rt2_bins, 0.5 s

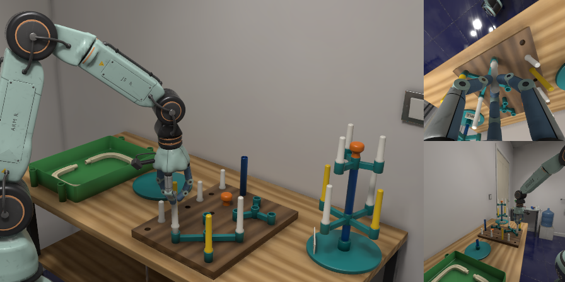R 244 -297 161, 4 -4 -100, 99 13 3, 9, tips 0 -11 146, 11 7 146, -11 7 146. Base. Camera -902 -734 821, 89 26 -38, 29 -96 2

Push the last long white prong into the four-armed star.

0 128 130 118 128 128 128 215 128 128 128 128 128 128 128 128 128 128 128 128
